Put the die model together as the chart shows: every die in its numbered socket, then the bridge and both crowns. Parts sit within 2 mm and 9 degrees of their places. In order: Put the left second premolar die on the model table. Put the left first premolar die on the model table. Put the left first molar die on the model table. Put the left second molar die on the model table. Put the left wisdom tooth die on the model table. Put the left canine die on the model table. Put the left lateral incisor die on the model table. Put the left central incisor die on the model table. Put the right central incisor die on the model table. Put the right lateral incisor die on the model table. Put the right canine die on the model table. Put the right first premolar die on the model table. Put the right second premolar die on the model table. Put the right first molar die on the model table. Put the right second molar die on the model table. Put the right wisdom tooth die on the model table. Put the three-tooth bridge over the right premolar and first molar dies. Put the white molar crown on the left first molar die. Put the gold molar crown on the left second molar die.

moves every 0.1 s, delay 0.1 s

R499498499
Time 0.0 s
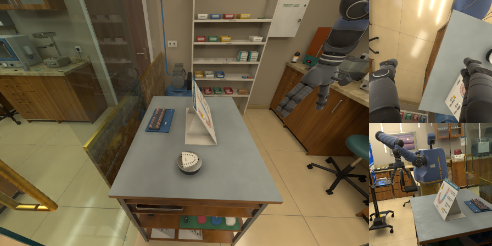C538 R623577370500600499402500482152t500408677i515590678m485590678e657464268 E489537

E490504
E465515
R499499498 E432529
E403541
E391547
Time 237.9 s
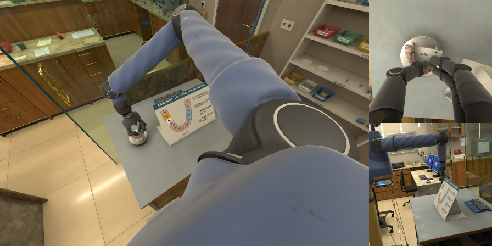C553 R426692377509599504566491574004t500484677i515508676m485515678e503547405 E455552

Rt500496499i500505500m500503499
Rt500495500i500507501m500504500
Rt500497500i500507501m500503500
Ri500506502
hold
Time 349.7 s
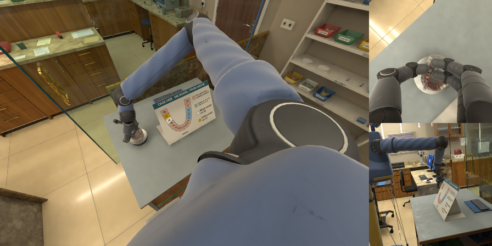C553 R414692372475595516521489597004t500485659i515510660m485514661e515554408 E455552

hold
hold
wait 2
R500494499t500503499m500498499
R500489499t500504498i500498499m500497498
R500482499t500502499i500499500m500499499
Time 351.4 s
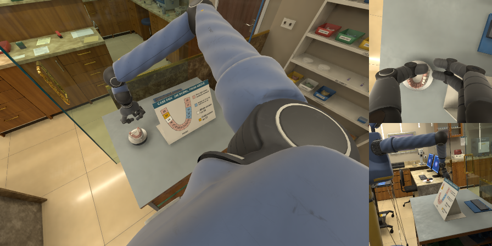C553 R421676397495597523586493551008t500484659i515515660m485514660e517544408 E455552

R513505542497543500500
R513504543498544501500
R515505543498544501500e503512500
R515504542498543502500e503512501
R517505541498543502500e507513500
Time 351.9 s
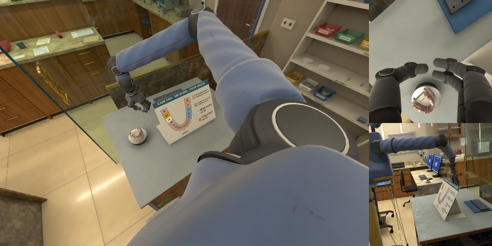C553 R429681419509599514596495474008t500484659i515515660m485514660e519552408 E455552

R518506540499544503500e505508501
R518503541500544503500e505501500
R519505540500543503500e508509500
R520503540500543504500e511513501
R523505540501544504500e512515501
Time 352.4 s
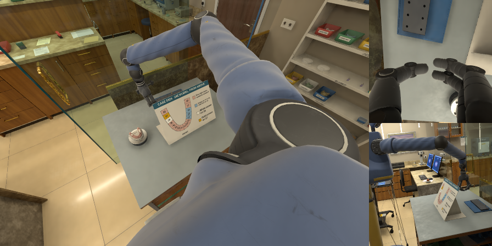C553 R438684439512599504556497417008t500484659i515515660m485514660e523553409 E455552

R523505539502543503500
R523504538502543503500
R524504537503543503500
R525505536503543503500
R524505535503542502500
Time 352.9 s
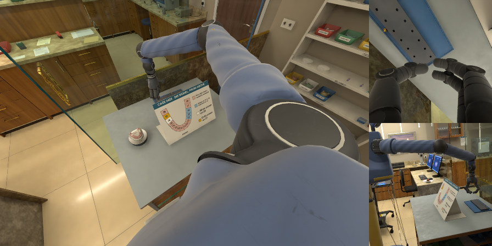C553 R450688460507600499479500402008t500484659i515515660m485514660e530561409 E455552

R524505534504540501500
R521504531504537501500
R520504528504535501500
R519505525503532501500e492511499
R517506522503529500500
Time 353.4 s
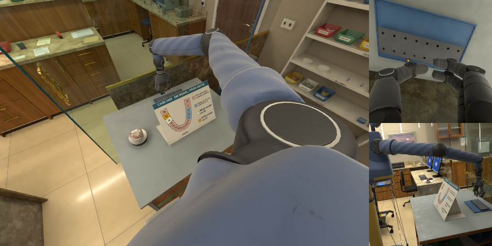C553 R461691478504600500420503440008t500484659i515515660m485514660e533568408 E455552

R515505521503526499500
R513505518503522499500
R512507516502519500500
R511508514502515500500
R509507512502511499500
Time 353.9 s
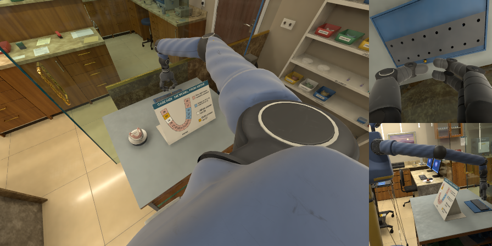C553 R470696490505600501401505485008t500484659i515515660m485514660e528573407 E455552

R508508508501506499500
R505508504501503500500
R503506501
R502503500
hold
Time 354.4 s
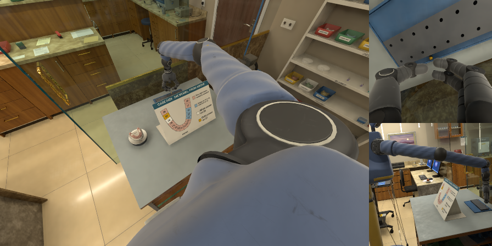C553 R473700494506600502400506493008t500484659i515515660m485514660e524576406 E455552

hold
hold
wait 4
R501498496
hold
hold
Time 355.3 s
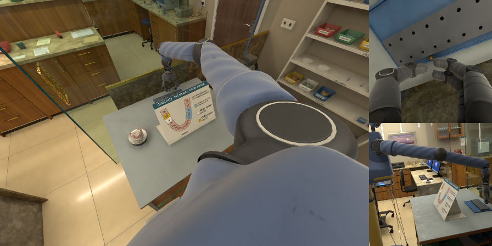C553 R472701494506600503400506493008t500484659i515515660m485514660e524577406 E455552

hold
R500499497
R500501496
R500504496
R501507496
R501508496
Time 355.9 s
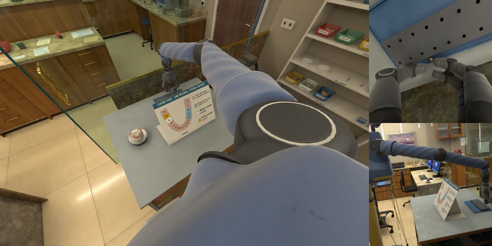C553 R472702494506600503400506493008t500484659i515515660m485514660e524577406 E455552

R500506496
R500504497
R500503498
hold
R500500497
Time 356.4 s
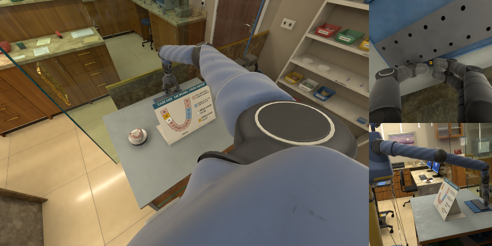C553 R473706494506600502400506493008t500484658i515515660m485514660e523580405 E455552

hold
Rt500500501
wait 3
Rt500504501i500495500m500496500
R500499497500500500500m500495500
Rt500504500i500495500m500495500
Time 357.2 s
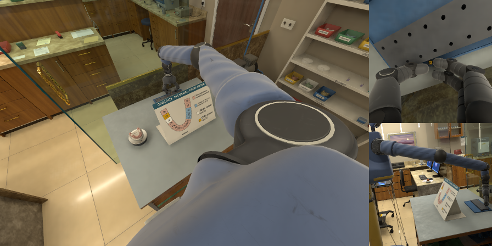C553 R472706494506600502400506493006t500485658i515514660m485514660e522580405 E455552

Rt500499500i500499500m500495500
Rt500501498i500498498m500500499
Rt500503498i500497498m500500499
hold
Ri500496498m500499499
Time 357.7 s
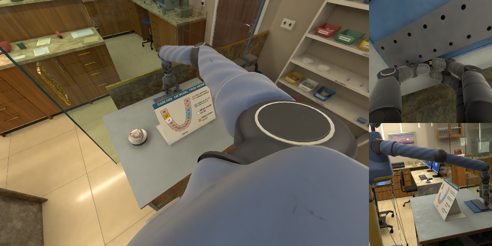C553 R472706494506600502400506493001t500487658i515511661m485509659e521580405 E455552

hold
hold
hold
R501498497
hold
hold
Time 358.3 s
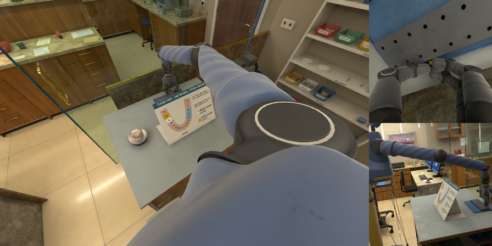C553 R472706494506600502400506493000t500487658i515512661m485508659e522580405 E455552

R500497497m500500501
Rt500502499i500497498m500501501
hold
R501496497
R501495497
R501495497
